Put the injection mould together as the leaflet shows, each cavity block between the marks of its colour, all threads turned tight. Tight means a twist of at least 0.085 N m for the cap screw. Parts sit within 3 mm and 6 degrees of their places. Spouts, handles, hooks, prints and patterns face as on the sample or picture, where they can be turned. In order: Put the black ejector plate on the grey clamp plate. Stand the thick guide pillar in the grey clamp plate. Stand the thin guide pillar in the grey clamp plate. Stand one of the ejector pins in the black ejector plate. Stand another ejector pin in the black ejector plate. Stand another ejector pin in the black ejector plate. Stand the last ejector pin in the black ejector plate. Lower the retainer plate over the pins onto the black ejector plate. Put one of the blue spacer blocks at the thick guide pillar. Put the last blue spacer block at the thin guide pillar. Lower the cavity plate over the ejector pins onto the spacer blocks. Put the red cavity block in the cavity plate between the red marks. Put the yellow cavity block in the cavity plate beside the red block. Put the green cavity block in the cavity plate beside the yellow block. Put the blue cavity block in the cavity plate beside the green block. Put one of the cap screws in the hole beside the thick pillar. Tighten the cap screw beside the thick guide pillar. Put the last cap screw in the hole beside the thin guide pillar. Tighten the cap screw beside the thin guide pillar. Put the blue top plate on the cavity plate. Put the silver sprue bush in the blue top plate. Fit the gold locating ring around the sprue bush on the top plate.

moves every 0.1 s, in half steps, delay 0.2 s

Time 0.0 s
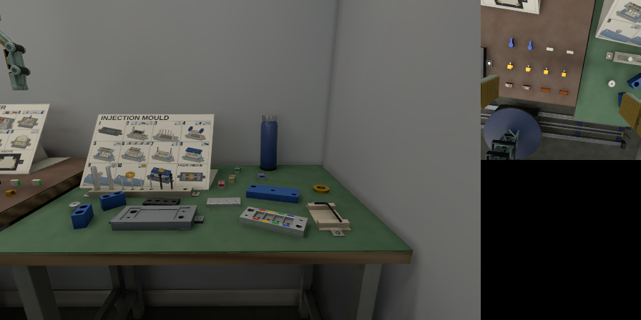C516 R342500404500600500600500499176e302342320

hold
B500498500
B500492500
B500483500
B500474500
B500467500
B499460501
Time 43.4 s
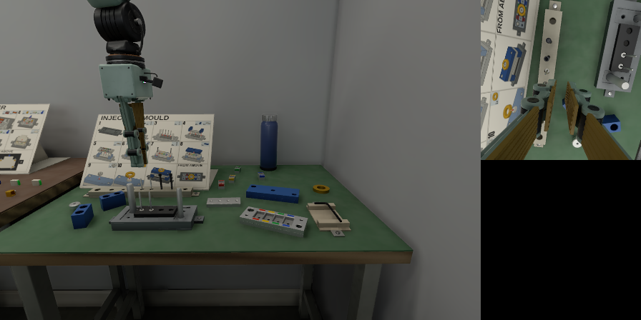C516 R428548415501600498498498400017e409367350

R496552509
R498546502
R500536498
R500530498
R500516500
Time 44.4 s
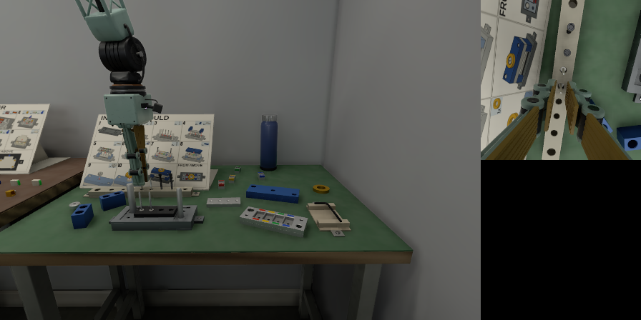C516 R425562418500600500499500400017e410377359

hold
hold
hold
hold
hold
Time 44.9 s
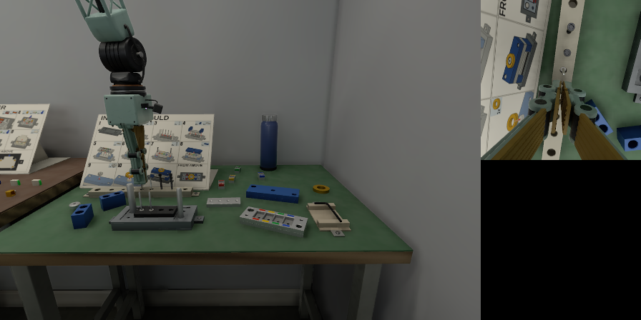C516 R425563418500600500499500400002e410377359

hold
hold
R502488500
R502470500
R501442496
R506420490
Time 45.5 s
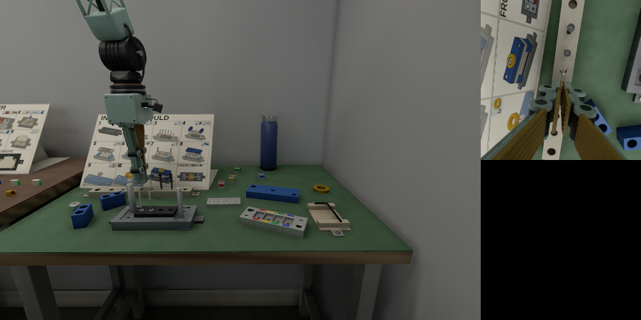C516 R426560418500600500499500400001e409375357

R514408479
R524410468
R535420453
R542432440
R550452430
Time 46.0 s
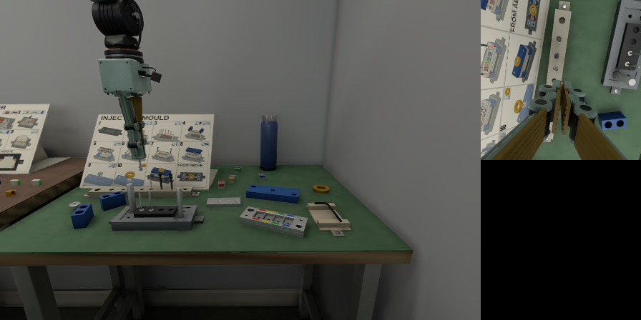C516 R429540413500600501499501400001e409362346

R556472422
R558496418
R558516418
R553540425
R545558435
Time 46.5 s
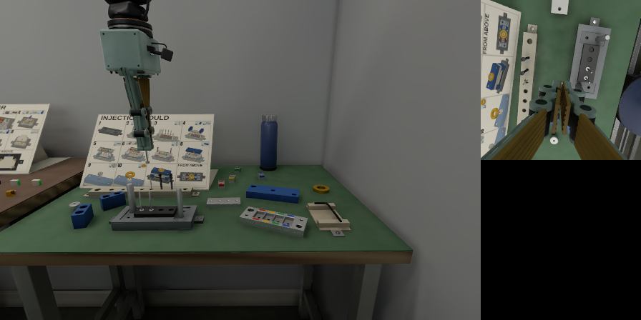C516 R444532391499600501499501400001e418350329

R532572452
R521578467
R513562485
R505540495
R500518498
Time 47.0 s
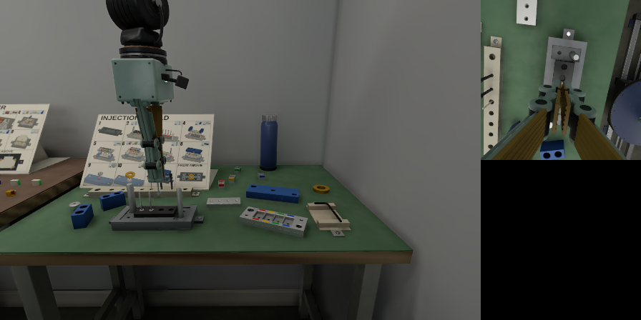C516 R452548380499600500499500400001e428357332

hold
hold
hold
R500512500
R500522500
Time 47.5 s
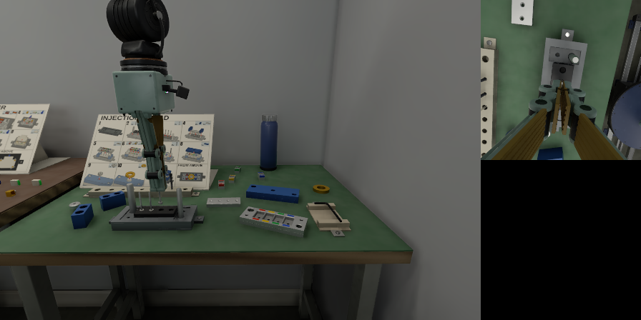C516 R452552380500600500499500400001e429360335

R500524500
R500514500
R500508500
R500508500
R500506500
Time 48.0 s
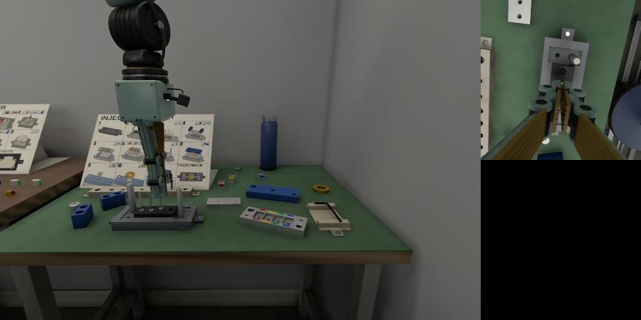C516 R452556380500600500499500400001e431363338

R500504500
hold
hold
R500502500500500500510
R500502500500500500508
hold
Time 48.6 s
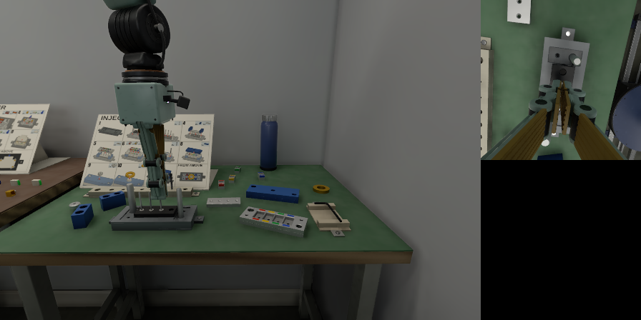C516 R452557380500600500499500400001e431364338

hold
hold
hold
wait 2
R500486500
R500470500
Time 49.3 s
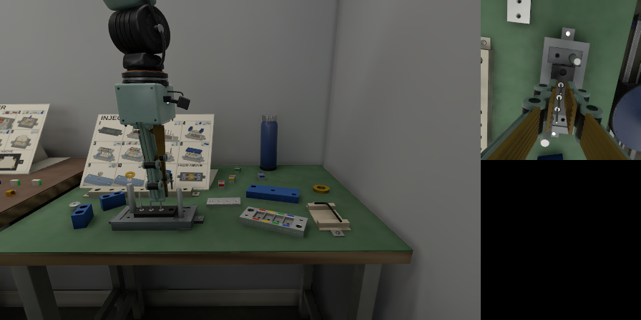C516 R452557380500600500499500400014e431364338

R497454503
R492450512500500500503
R482456539
R469468564
R459482585
